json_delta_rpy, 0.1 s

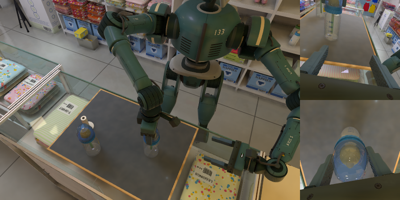R 537 -109 160, 0 2 -100, 100 7 0, 61. L 514 120 119, -23 -94 -25, -97 24 -1, 81. Base. Camera 898 -12 817, -61 -17 -77, -27 96 0

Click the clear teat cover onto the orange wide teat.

{"right": {"position": {"x": 0.1, "y": -0.3, "z": -1.4}, "grip": 0.48}}
